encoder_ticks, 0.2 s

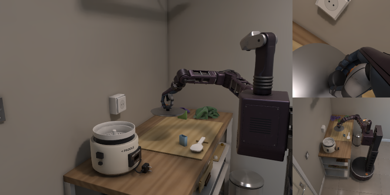R joints 111 64 -101 103 -110 73 -125, 540 -302 219, 0 -1 -100, 97 -24 0, 28, tips 12 18 104, 19 57 106, 4 58 106, -8 35 47, -18 35 43. Torso joints 625. Base. Camera 20 975 588, 44 -87 -22, -89 -45 -3
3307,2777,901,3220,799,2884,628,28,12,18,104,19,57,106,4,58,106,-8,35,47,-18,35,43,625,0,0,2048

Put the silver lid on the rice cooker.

3333,2696,880,3196,837,2858,623,13,13,41,97,18,46,102,4,46,101,-8,35,47,-18,34,44,626,0,0,2048
